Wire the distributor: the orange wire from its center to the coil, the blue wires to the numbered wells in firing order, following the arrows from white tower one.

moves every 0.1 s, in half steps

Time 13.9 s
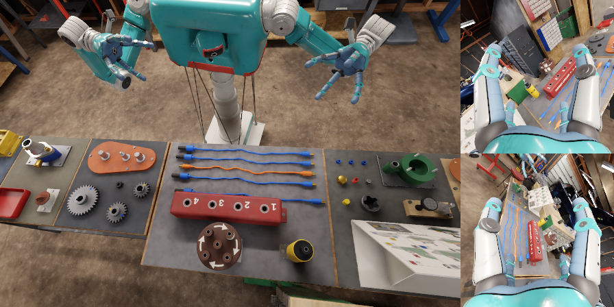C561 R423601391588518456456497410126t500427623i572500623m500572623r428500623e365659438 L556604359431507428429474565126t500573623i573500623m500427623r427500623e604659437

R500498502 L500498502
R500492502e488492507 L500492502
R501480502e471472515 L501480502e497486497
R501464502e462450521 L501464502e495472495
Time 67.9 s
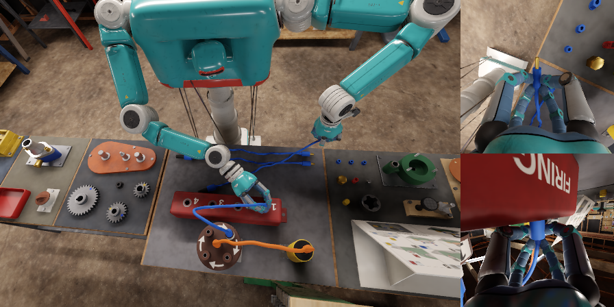C561 R513664294565533431566431529016t500481622i520500622m500509621r492500621e415637364 L571670356515599505589489455012t500513620i514500621m500488622r490500622e616587392

R502496502
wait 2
Rt500520489m500473481r526500481
R502498500t500515493i477500488m500482488r518500488
Rt500505498i491500496m500499497r500500498
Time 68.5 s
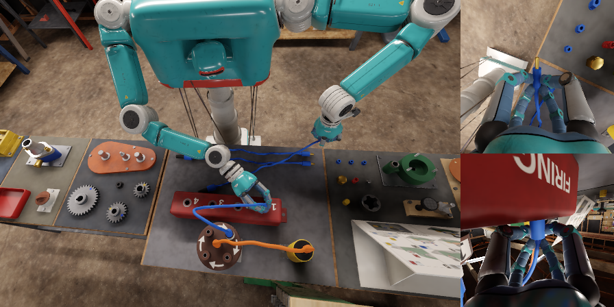C561 R513664294565533431566431528016t500481622i520500622m500509621r492500621e415637364 L570670356515599505589489455012t500513620i514500621m500488622r490500622e616587392

R500496502t500498501i501500501m500512502r487500502
R492494511t500497501i503500501m500513502r485500503
R480492523502500502500m500514503r485500503
R459490544509500509500t500499500m500506501r493500501
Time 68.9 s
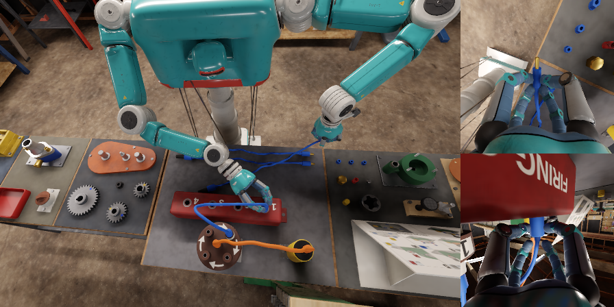C561 R511664297564534432566431528031t500477623i523500623m500521623r479500623e412637364 L571670356515599505589489455012t500513620i514500621m500488622r490500622e616587392

R440484562513498518500r498500500
R434484561513488534500t500501500
R439488551511476548500t500496500i504500500m500504500r496500500
R445490540506470556500t500493500i507500500m500507500r493500500
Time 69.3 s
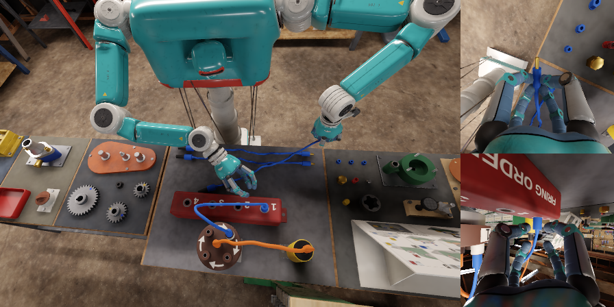C561 R498661309559554441579446529034t500476623i524500623m500524623r476500623e397625357 L570670356515599505589489455012t500513620i514500621m500488622r490500622e616587392

R450492533503468557500
R455494529502466555500
R460494526500464555500
R460496526500464555500
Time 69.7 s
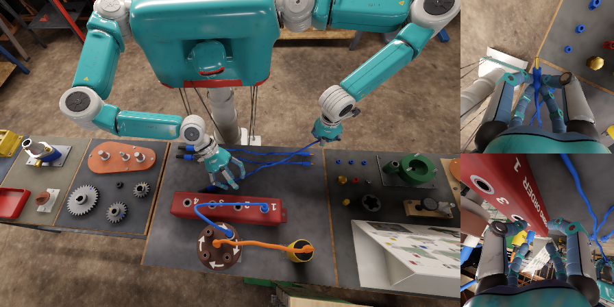C561 R488661316545577454584480550047t500470623i530500623m500530623r470500623e395603350 L570670356515599505589489455012t500513620i514500621m500488622r490500622e616587392

R462496526500464555500
R462500526498464554500
R463504527498464552500
R463512527500466553500
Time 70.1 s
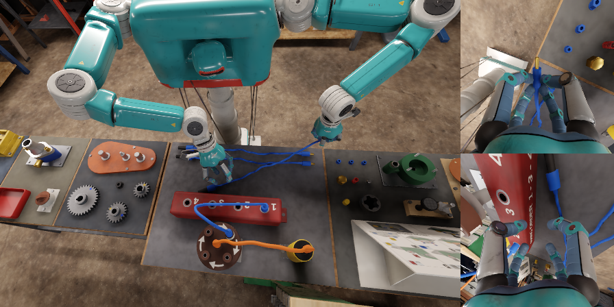C561 R480662322522590462570513571047t500470623i530500623m500530623r470500623e400589349 L571670356515599505589489455012t500513620i514500621m500488622r490500622e616587392

R463522527498468550500
R470534522498474540500
R479540517500482528500
R488532510500490514500
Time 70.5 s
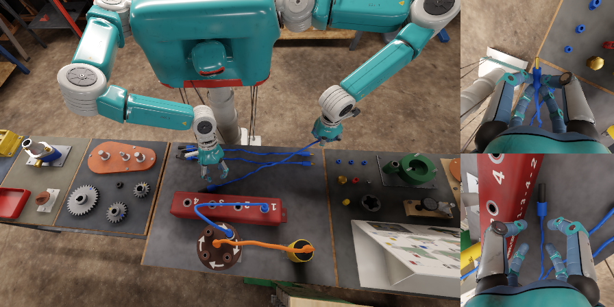C561 R473669327501593464548531582047t500470623i530500623m500530623r470500623e408587349 L571670356515599505589489455012t500513620i514500621m500488622r490500622e616587392

R497518504
R500506502
R500500502500500500500
hold
hold
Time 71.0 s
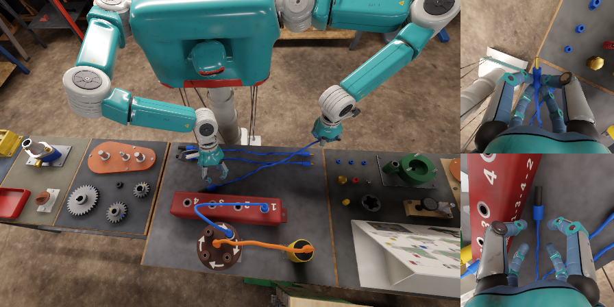C561 R472672327500593464546532583047t500470623i530500623m500530623r470500623e408589349 L571670356515599505589489455012t500513620i514500621m500488621r490500622e616587392

R495510495498500500500
R489524490496500499500
R488542484496502499500
R493552479496502499500
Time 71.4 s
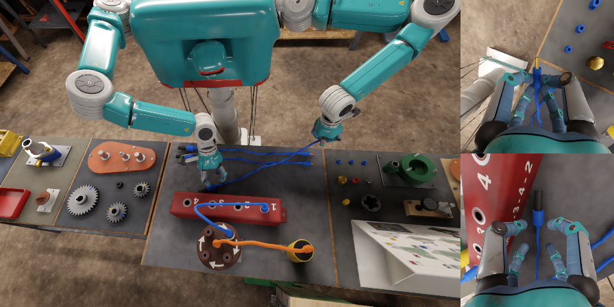C561 R470678324500593462546534582047t500470623i530500623m500530623r470500623e408593349 L570670356515599505589489455012t500513620i514500621m500488621r490500622e616587392

R499546482e512532502
R504532488t500505500i495500500m500495500r504500500e514520502
R503518494i494500500r505500500
R502508498t500506500m500494500r505500500
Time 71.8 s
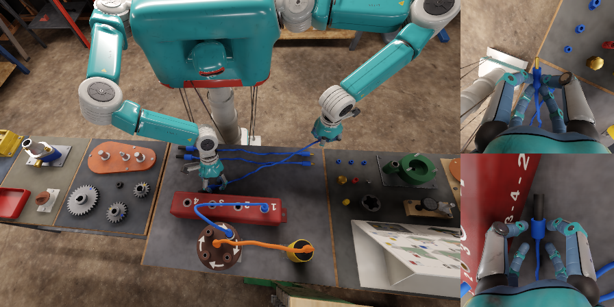C561 R470686321500592461547534582041t500473623i527500623m500527623r472500623e410598349 L571670356515599505589489455012t500513620i514500621m500488621r490500622e616587392

R500502498t500506500i494500500m500494500r505500500
R498502498t500505500i494500500m500495500r505500500
R500502500t500506500i494500500m500495500r505500500
R500502502t500506500i497500500m500495500r505500500
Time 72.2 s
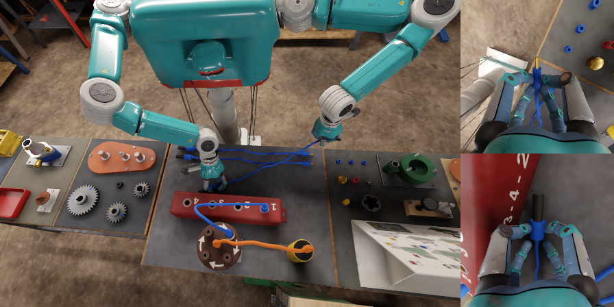C561 R471687321500592461547534582029t500479624i522500624m500521623r478500623e411599350 L571670356515599505589489455012t500513620i514500621m500488621r490500622e616587392

R500504502t500500499i500500499m500495500r505500500
R500504502t500499499i500500499m500495500r505500500
Rm500495500r505500500
Rm500495500r505500500
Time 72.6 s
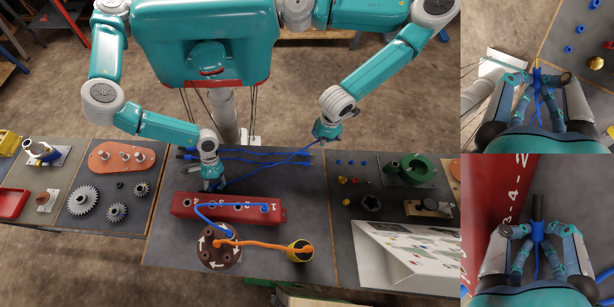C561 R471687321500592461547535581023t500479623i522500623m500515623r483500623e411599350 L571670356515599505589489455011t500513620i514500621m500488621r490500622e616587392

Rm500495500r506500500
Rm500495500r504500500
R500500502500500498500t500504499i494500498m500494497r507500497 L500498500t500487492i476500485m500525482r526500481
R500494502t500509497i487500495m500488493r513500493 L497494493498498502500t500489494i479500488m500522486r523500485
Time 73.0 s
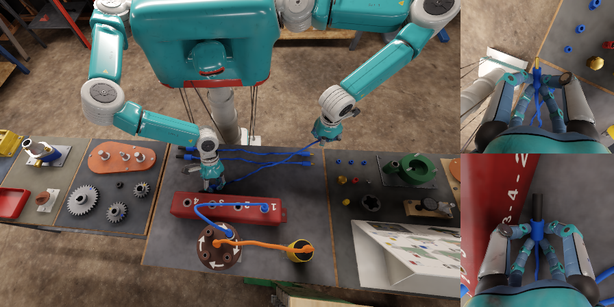C561 R471687321500592461547534581021t500479623i521500623m500513624r486500624e410599350 L571670356515599505589489455012t500513620i514500621m500488621r490500622e616587392

R502486500498502498500t500513494i482500492m500483489r518500489 L493488481495498507500t500491495i482500490m500520488r521500487
R506466499498510488500t500510496i487500494m500486492r515500492 L485474455491498521500t500492496i483500491m500518489r520500488
R508450499497520477500t500507497i490500496m500489494r512500494 L476460430485496534500i484500492m500517490r519500489
R506448499496526471500 L469450414481494542500t500492496i485500492r518500489
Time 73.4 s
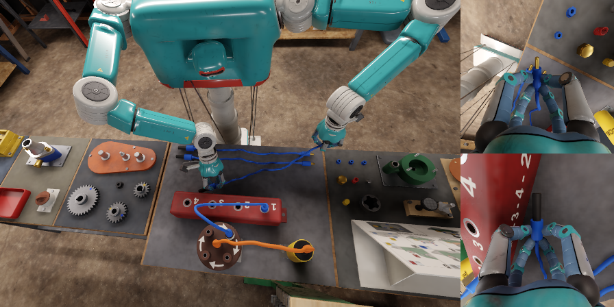C561 R472681321505591460556531577017t500481622i517500622m500512623r487500623e407596349 L567666347500600498591499458013t500514621i515500621m500488622r490500622e616585393

R505456497495528469500 L466448408481494544500m500516491r518500490
R503462494495528467500 L466450406479494545500t500493496i485500492r517500490
R501466496495530467500 L464452405479494545500t500493497i486500493
R501470496495530467500 L464452407479494545500m500516491
